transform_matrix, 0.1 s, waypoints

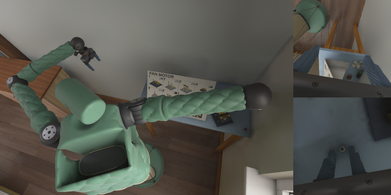R 102 -962 29, 0 0 -100, 16 99 0, 27. L 623 7 383, -12 -17 -98, 82 -58 0, 90. Base. Camera -312 -313 1296, 49 1 -87, -24 -96 -15
right matrix: -0.988 0.155 -0.003 0.102 0.155 0.988 0.002 -0.962 0.003 0.002 -1.000 0.029; gripper: 0.027
left matrix: 0.564 0.817 -0.117 0.623 0.800 -0.576 -0.169 0.007 -0.205 0.002 -0.979 0.383; gripper: 0.090
base: 0.000 0.000 0.000

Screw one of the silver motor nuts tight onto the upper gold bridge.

right matrix: -0.990 0.141 -0.004 0.101 0.141 0.990 0.002 -0.962 0.004 0.002 -1.000 0.017
left matrix: 0.558 0.822 -0.116 0.622 0.804 -0.570 -0.169 0.008 -0.205 0.001 -0.979 0.383
